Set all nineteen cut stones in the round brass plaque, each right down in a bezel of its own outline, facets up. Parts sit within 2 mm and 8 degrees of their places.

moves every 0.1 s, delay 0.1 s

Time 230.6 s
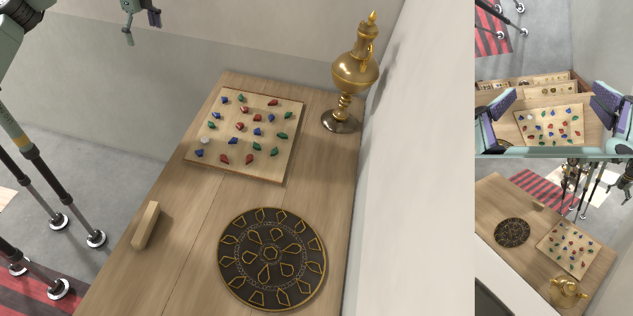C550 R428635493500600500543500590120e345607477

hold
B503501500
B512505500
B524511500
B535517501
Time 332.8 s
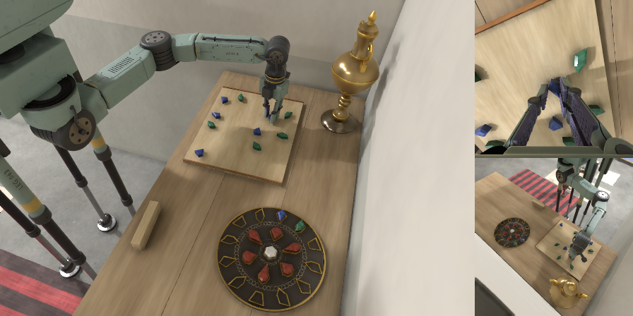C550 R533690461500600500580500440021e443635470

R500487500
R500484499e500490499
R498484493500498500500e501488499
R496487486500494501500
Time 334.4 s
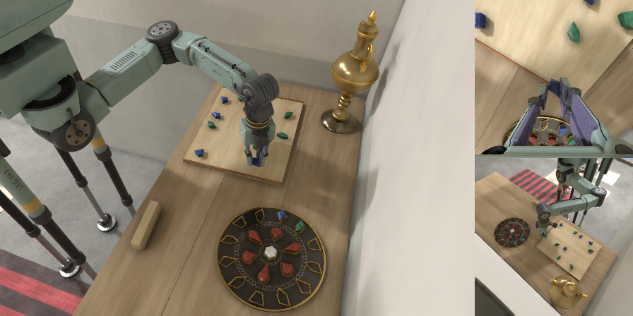C550 R516679397500600501594500533021e452624463

R484500440499473500500e525493474
R484500440499473500500e526491469
R484500438499473500500e526488465
R484500438499473500500
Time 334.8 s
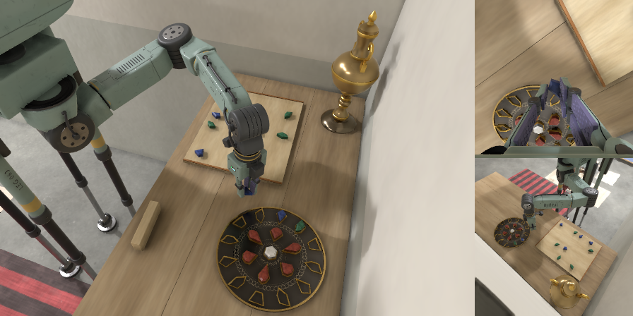C550 R509679371500600501575500567021e463619451

R484501439500473500500
R484503439500473500500e524492455
R486505446499476500500e519493458
R488507454499479500500e515497464
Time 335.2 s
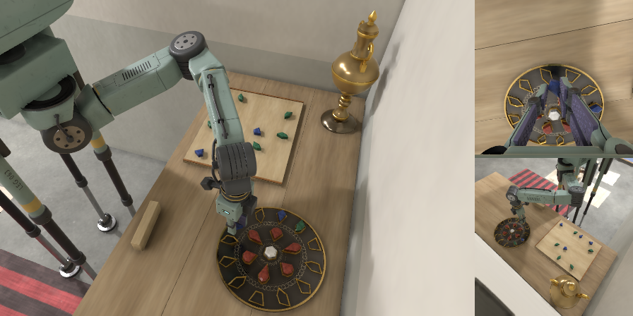C550 R502680345500600501544499590021e474615433

R491510466499484500500e511501472
R494511475499489500500
R497510485499493500500
R498508493
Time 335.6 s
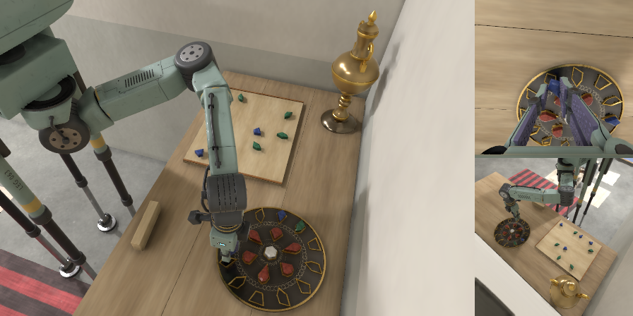C550 R499684331499600500524500597021e480615419

R499506498500499499500
R500504500
R500502500500500500500
hold
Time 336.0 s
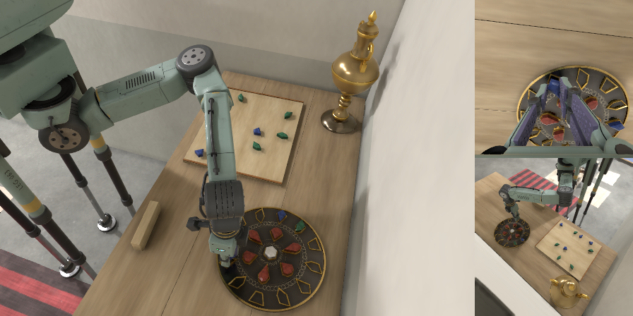C550 R499687330500600500522500598021e480616418

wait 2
R500501500
R500503500500501500500
R500505500
R500505500500501500500
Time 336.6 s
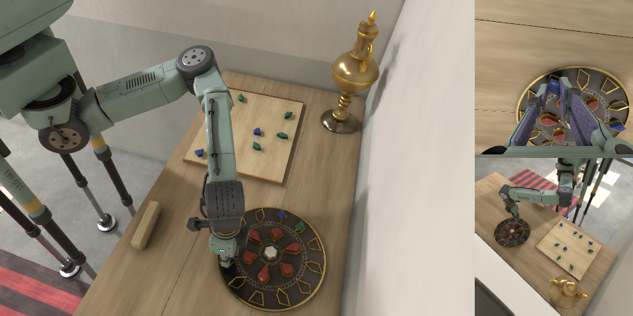C550 R499687330500600500522500597021e481617418

R500505500
R500505500
R500505500
R500505500
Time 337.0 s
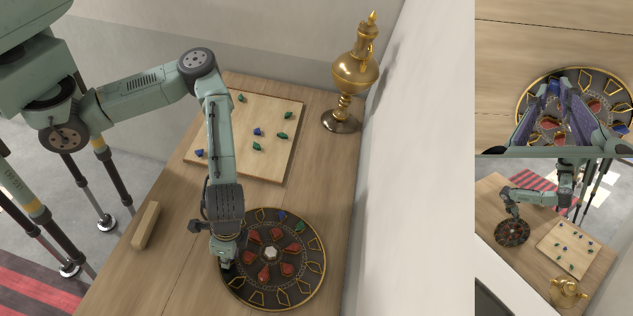C550 R498690330500600500523500597021e481618418

R500505500
R500504501
hold
hold
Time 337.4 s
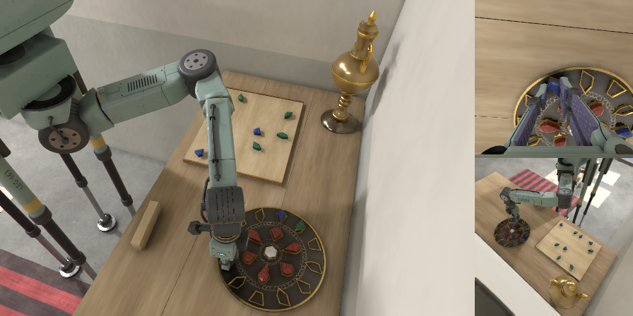C550 R498692330500600500523500597021e481619418

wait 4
R501500501
hold
hold
R500500501500500500510
R500500501500500500507
hold
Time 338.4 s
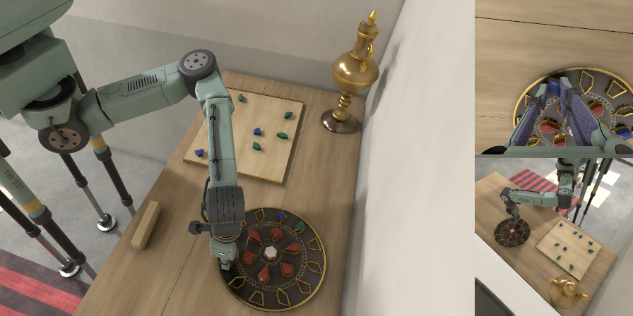C550 R499692330500600500523500597022e481619418

hold
hold
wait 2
R500497500
R500492500
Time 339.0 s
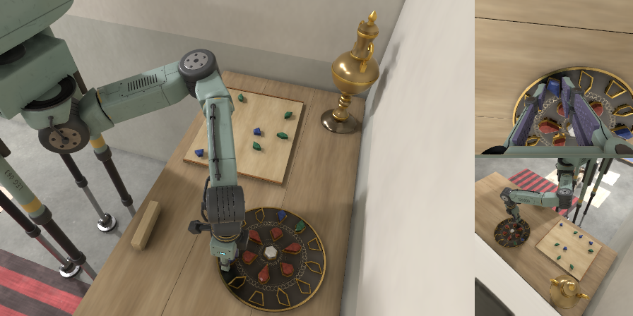C550 R499692330500600500523500597028e481619418

R500487500e498490499
R500485500e498491499
R501489499e501503499
Re503515502
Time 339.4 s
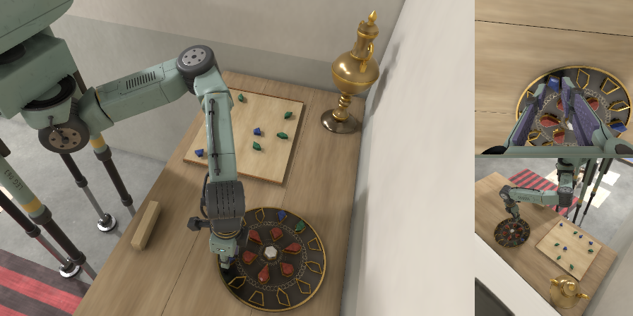C550 R499687330500600500523500597028e480616418

R500501500e504521502
R499498503500500500504e502517505
R499491509e498505509
R498486519
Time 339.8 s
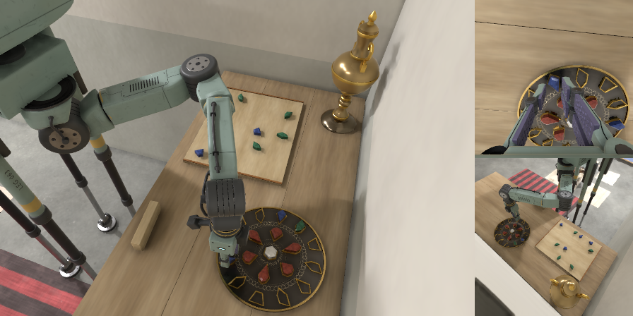C550 R498686330500600500523501597028e482623419

R497486531501499500500e488491528
R496490542e481485538
R495494551500499500500e475490546
R494496559500498500500e469497552
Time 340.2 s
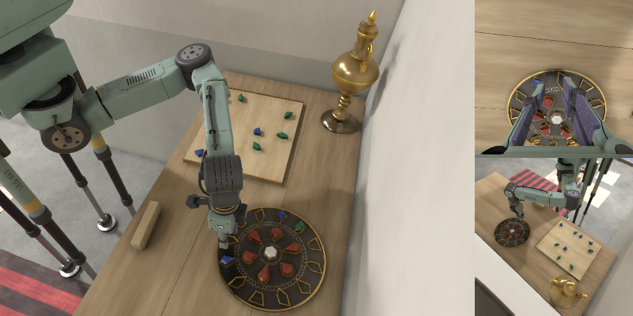C550 R497680343500600500522500597032e477620431

R494498561e465501552
R494499562500498501500
R493500563
R493501563501498501500e455506543
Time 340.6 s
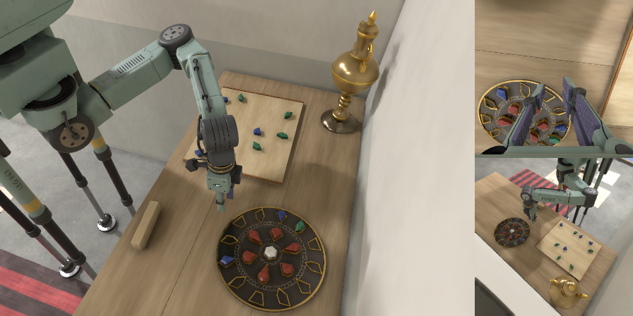C550 R495679368501600499520501598032e462620453

R494501561e453503538
R494500562501499501500
R493500563501498500500
R493500562501498500500
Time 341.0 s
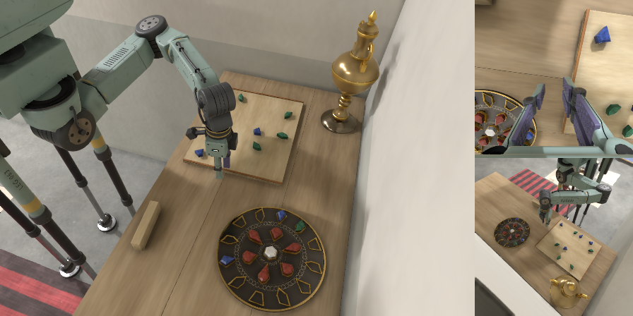C550 R492679395500600499518500598032e441623470

R494500563500498500500e451506520
R494500563e452504516
R494500564501498501500e455505513
R494501564501498501500e461508509
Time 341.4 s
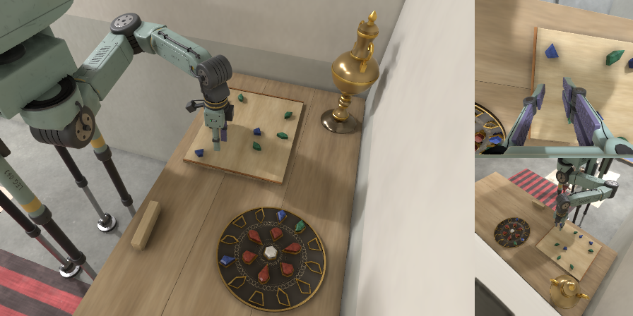C550 R489679422500600499515501599032e419626479

R494502561501498500500e465507506
R494504559e468504504
R495506552501499500500
R496509542501499500500
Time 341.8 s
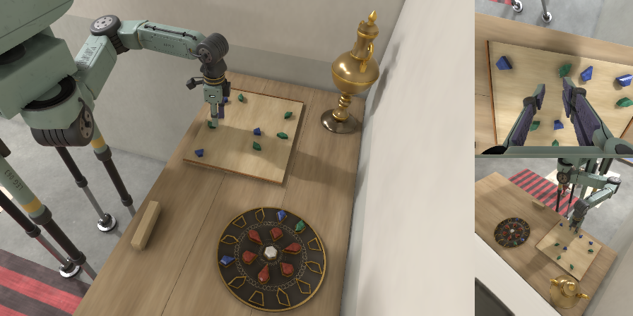C550 R486680448500600499513501599032e403629483

R497510531501499500500e489521502
R498510521e496527502
R500510510e500520501
R500508504e500514500
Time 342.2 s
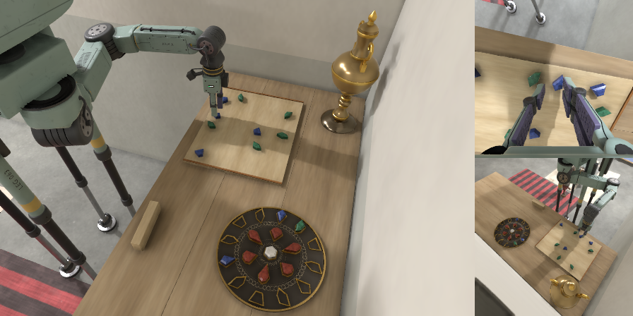C550 R485684463500600499511500599032e398637483

R500506501e500509500
R501502500
R500502500
R500501500
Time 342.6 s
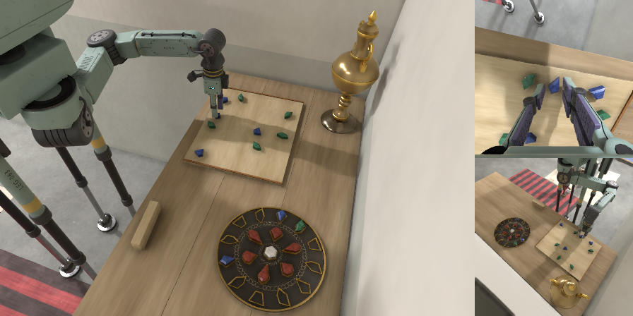C550 R485686464500600500511500599032e398641483

hold
hold
hold
R501503500
R501507500
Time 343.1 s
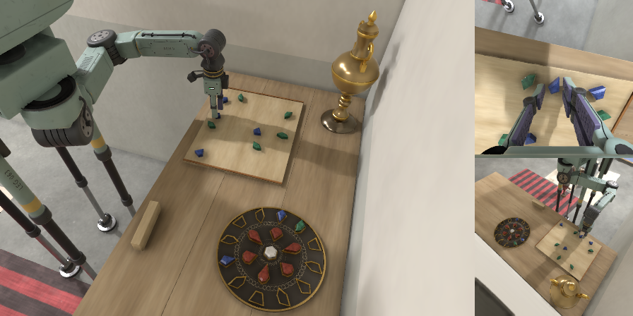C550 R485687464500600500511500599032e398641483

R501508499
R501507499
R500505500
R500503500
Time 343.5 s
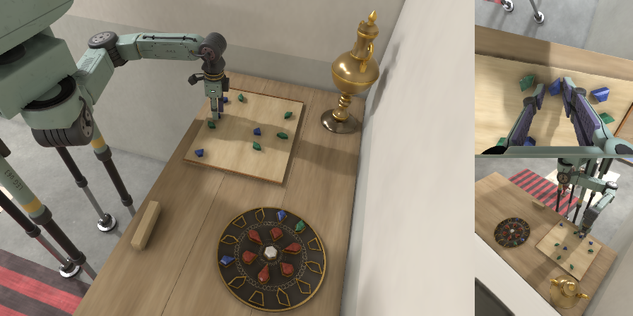C550 R485690464500600500511500599032e398643483

hold
hold
R500500500500500500468
hold
hold
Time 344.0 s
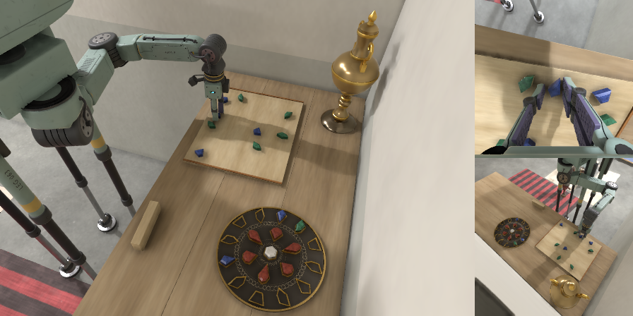C550 R485690464500600500511500599031e398643483

hold
hold
hold
hold
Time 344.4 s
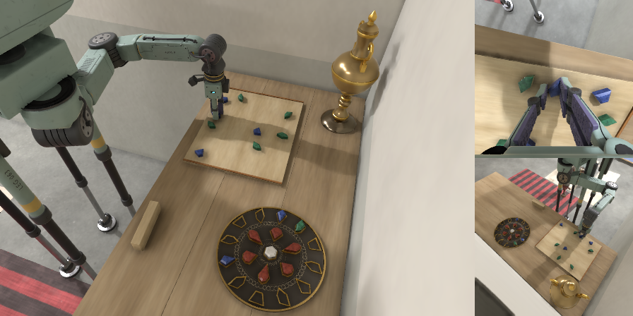C550 R485690464500600500511500599021e398643483

hold
hold
hold
R500496500
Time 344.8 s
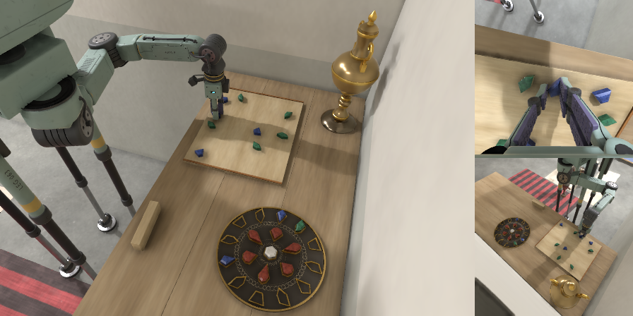C550 R485690464500600500511500599021e398643483

R500492500e501494500
R500487500e500483501
R500484499e499475500
R502484494e501479500
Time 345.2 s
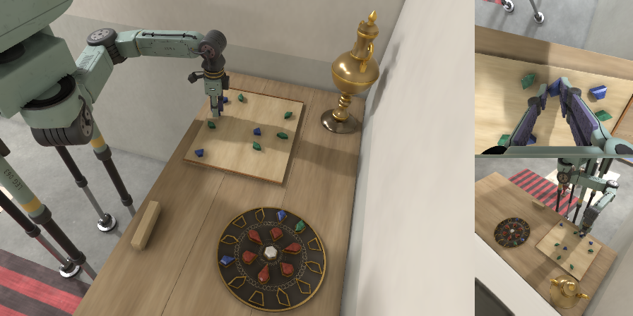C550 R485686464500600500511500599021e398640483

R505486487e509486499
R510489476499501500500e515492499
R514491466500502500500e523493498
R518493455500503500500e533492496
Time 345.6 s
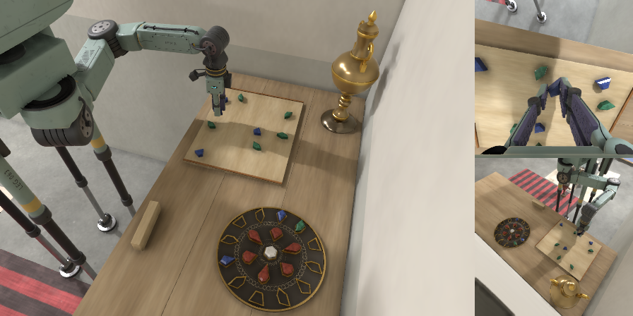C550 R488681456500600500512500599021e401633483

R521497448500504500500e539494494
R522499445499503500500e544497491
R523499442499503500500e548495487
R523499443500503500500
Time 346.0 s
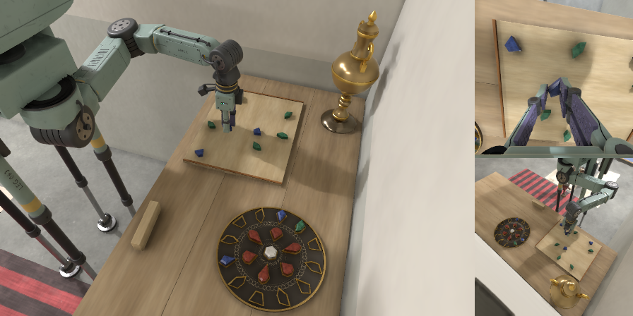C550 R497679434500600500517500599021e418630480

R522500443500504499500
R523500441499504499500
R523500443499503500500e547494473
R524500441500503500500
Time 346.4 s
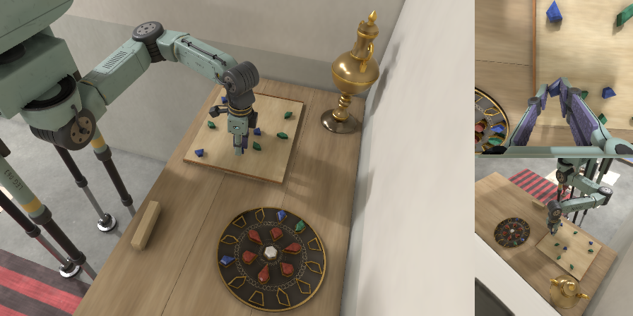C550 R507679409500600500522500597021e439629472

R523500443500503499500
R523500441499504499500
R523500443499504499500e540498459
R523500442500503499500e538496455
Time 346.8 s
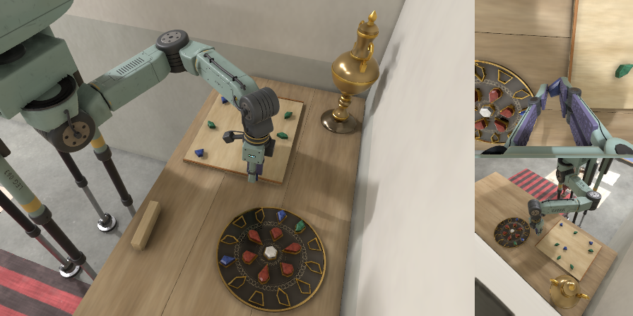C550 R517679384499600500527500596021e459627457

R523500442500503499500e535496452
R524500442499503499500
R524499442499504499500
R523500443500504499500
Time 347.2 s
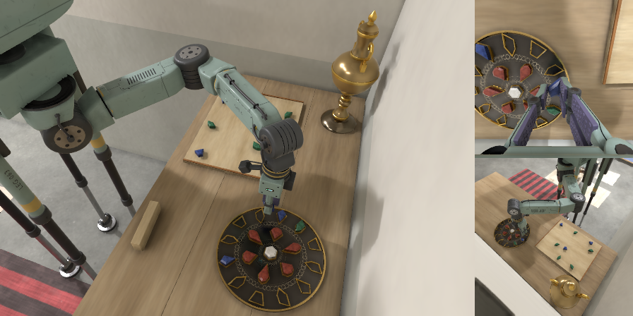C550 R527679359499600500532500595021e475626436

R523500443500503499500e520498443
R524501441500503499500
R524502444499503498500
R521506451499503498500
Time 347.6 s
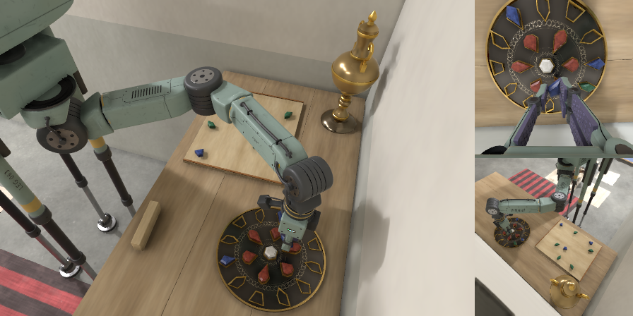C550 R536680334499600500536500593021e484626410

R518508457500503499500
R514510468500502499500
R511511478
R507510488499501499500
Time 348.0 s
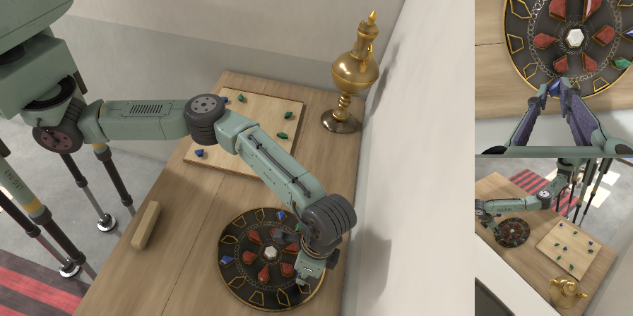C550 R543683317499600500539500592021e486629388

R504509494e499502494
R502507499
R501504501
hold
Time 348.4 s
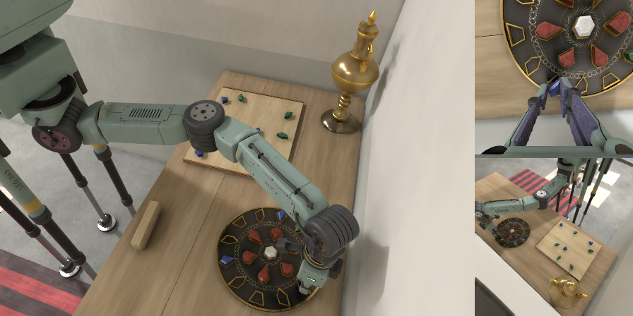C550 R544687315500600500540500592021e486630383

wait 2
R500501500
R500503500
R500505500
R500505500
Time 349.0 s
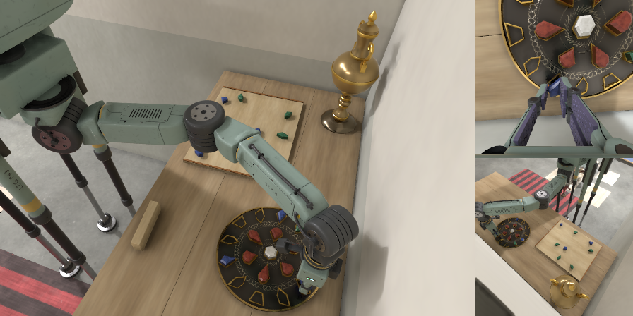C550 R544688315500600500540500592021e486631384

R500505500
R500505500
R500505501
R500505501
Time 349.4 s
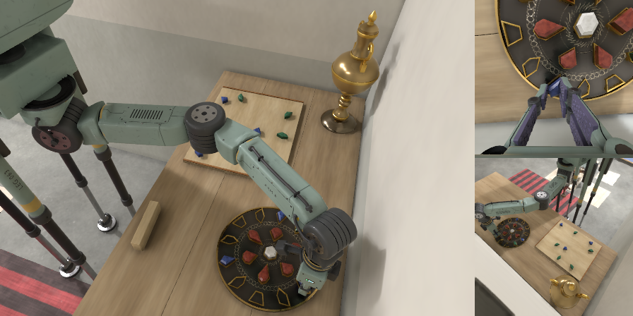C550 R544690315500600500540500592021e486632384

R500504500
R500504499
hold
hold
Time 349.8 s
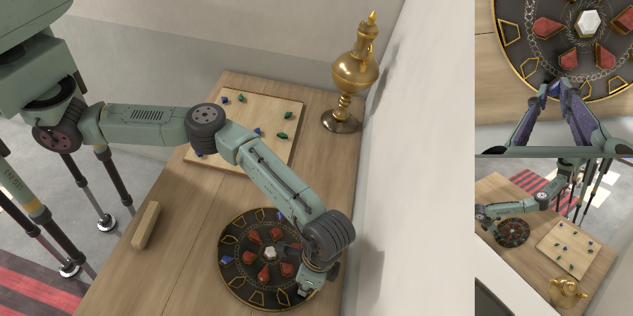C550 R544692315500600500540500592021e486633384

hold
R500500500500500500510
R500500500500500500507
hold
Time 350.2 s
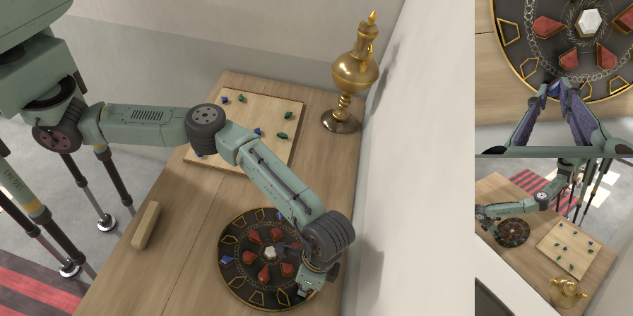C550 R544692315500600500540500592023e486634384

hold
hold
hold
R500496500
R500492500
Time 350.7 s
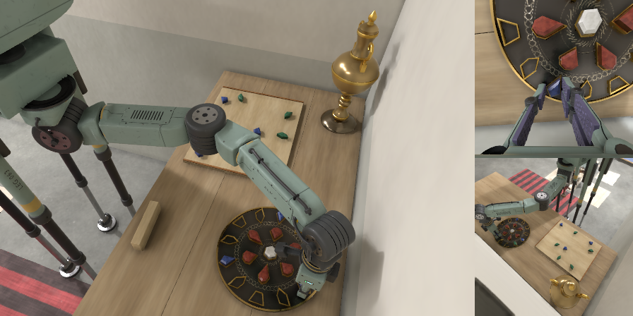C550 R544692315500600500540500592028e486634384

R500487500
R500484501
R499483506
R497484514501501500500e500489514
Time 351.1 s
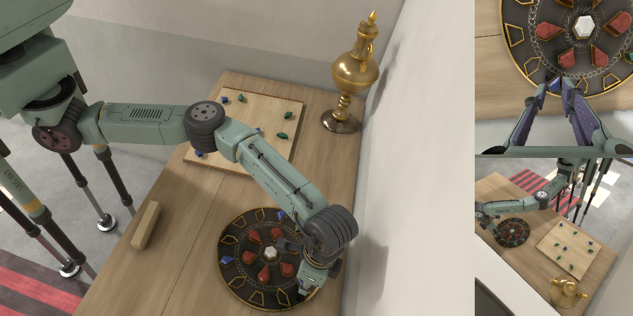C550 R544686315500600500540500591028e486631384

R495486525e500488527
R492488535500502500500
R490492546500503500500
R488496552500503501500
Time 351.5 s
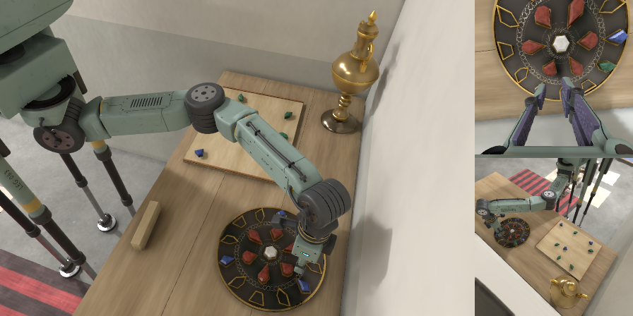C550 R542680327501600500542500591028e486627395

R487498557500503501500e490497557
R486499559500503501500e486496556
R486500560500503501500
R487500560500503501500
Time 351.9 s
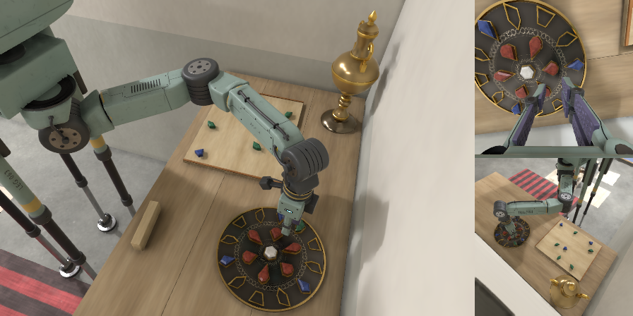C550 R536679351501600500546500589028e482626420

R487500559500503501500e477500548
R486500560501503501500
R486500559501503501500
R486501560500504501500
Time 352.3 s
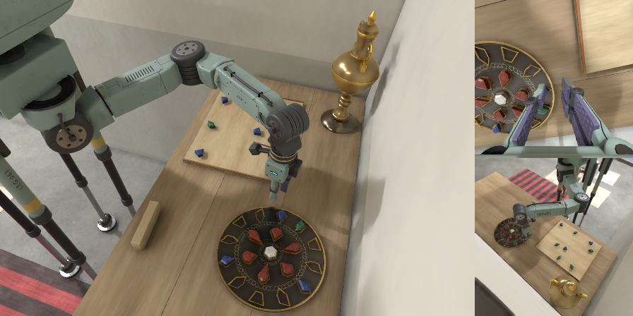C550 R530679376501600500550500587028e472626441

R487501560500504501500e467501539
R487500559500503501500
R487501559501503501500
R487503559501503501500
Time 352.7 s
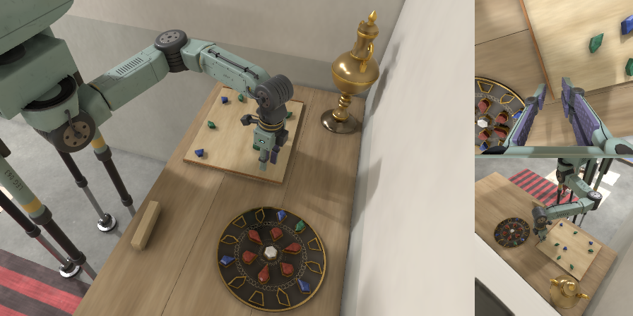C550 R524679401500600500554500584028e458628458

R488506553500503500500e469504524
R489508545500502500500e470503521
R492509532
R495511524501501501500
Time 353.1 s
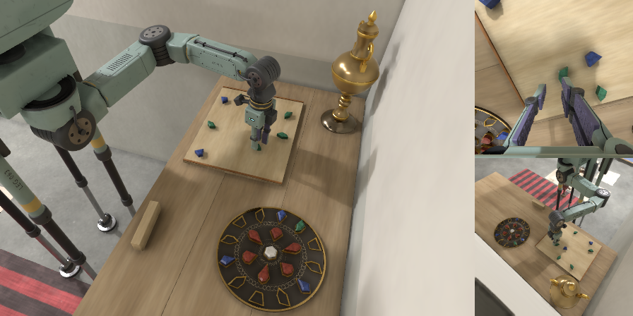C550 R520682422501600500557500582028e444630469

R497510514
R499508507
R499506502500500500500
R500505500
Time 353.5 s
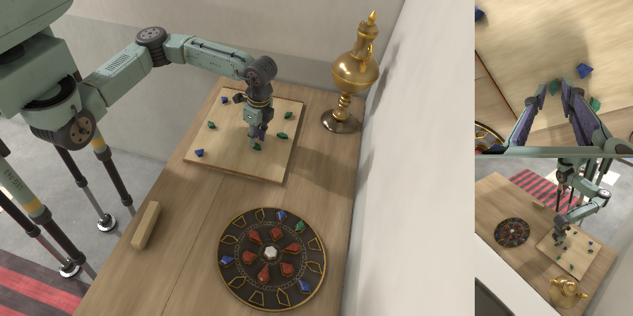C550 R518686428500600500558500581028e440632472

hold
hold
hold
R500503500
R500506500
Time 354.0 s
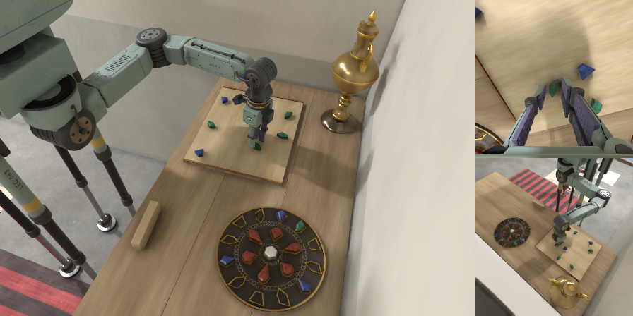C550 R518687428500600500558500581028e440633472

R500508500500501500500
R500507500
R500505500
R500503500
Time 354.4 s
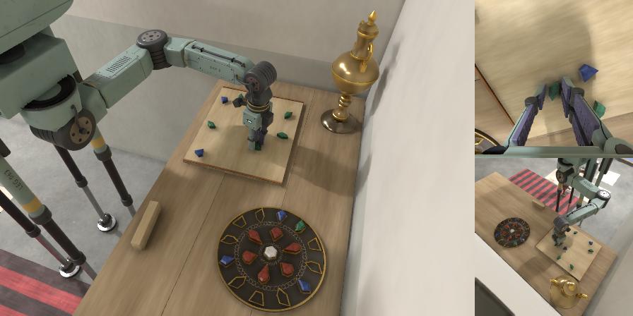C550 R518690428500600500559500581028e440635472

hold
hold
R500500500500500500472
hold
hold
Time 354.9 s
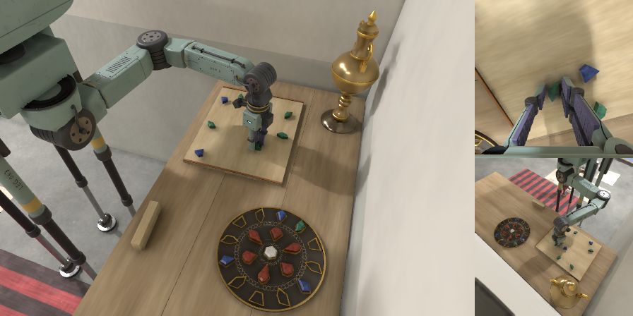C550 R518690428500600500559500581028e440635472

hold
hold
hold
hold
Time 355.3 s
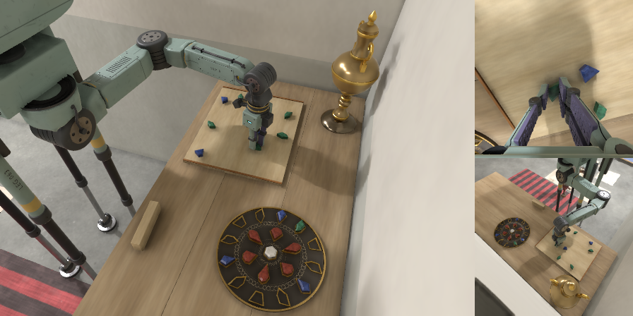C550 R518690428500600500559500581018e440635472

hold
hold
hold
R500496500
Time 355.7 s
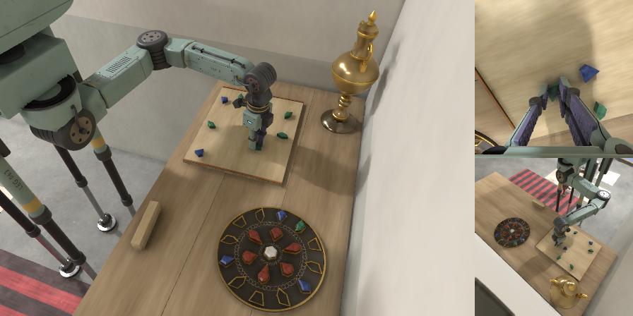C550 R518690428500600500559500581018e440635472

R500492500
R500487500
R500484499500499500500e500488499
R499484493500497500500
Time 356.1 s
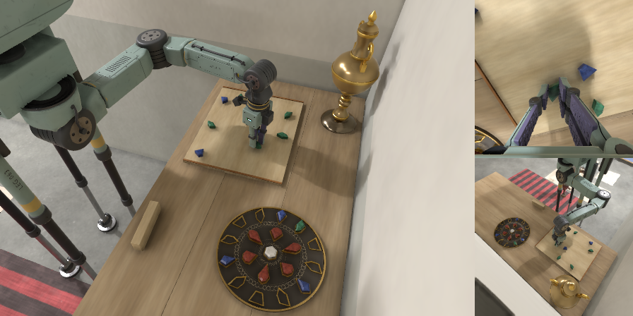C550 R518687428500600500559500581017e440634472

R498486485500495500500
R497489473500491500500
R495491462500487500500
R493494449500483500500e520491486
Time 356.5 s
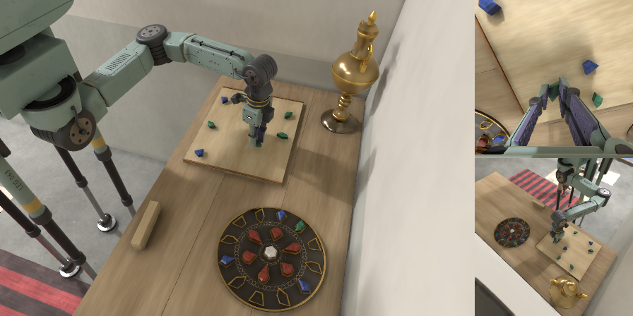C550 R518681422500600500552500585017e442630470

R493496442500480500500e524489482
R492498437500478500500e529491477
R491499436499478500500e530494474
R491500435499477500500e531492470
